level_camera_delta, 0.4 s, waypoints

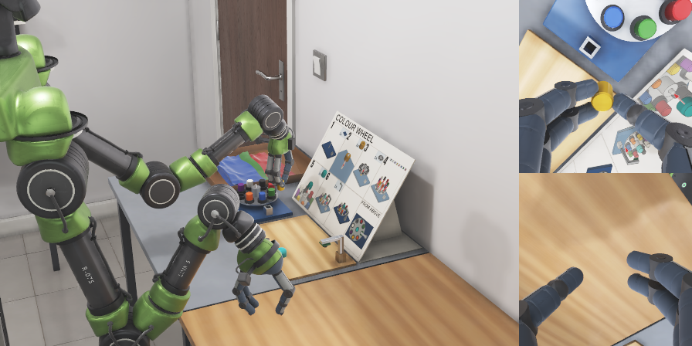R -6 830 1223, 8 100 4, -94 7 32, 40, tips 0 -29 145, 12 27 146, -12 28 147. L 44 851 1884, 1 100 0, 57 0 82, 11, tips 0 14 145, 12 -15 146, -12 -13 146. Base. Camera 972, -1 40 92, 100 2 0

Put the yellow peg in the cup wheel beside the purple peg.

R500500500500500500499t500500500i500499500m500500500 L413512553499504502489t500495498i500505498m500504499 B500500500
